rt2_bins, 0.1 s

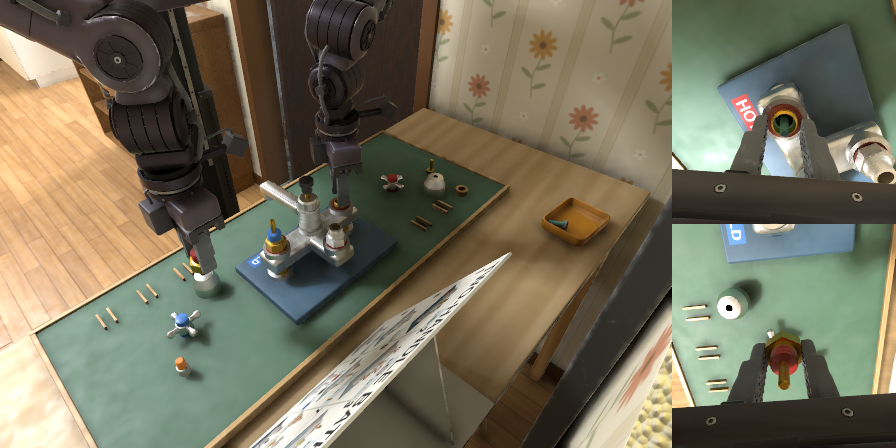R 480 -196 158, 0 0 -100, 99 11 0, 29. L 448 77 112, 0 0 -100, 92 -40 0, 28. Base. Camera 934 -297 580, -60 45 -66, 62 78 -4

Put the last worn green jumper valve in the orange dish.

0 128 128 128 128 128 128 252 128 128 128 128 128 128 254 128 128 128
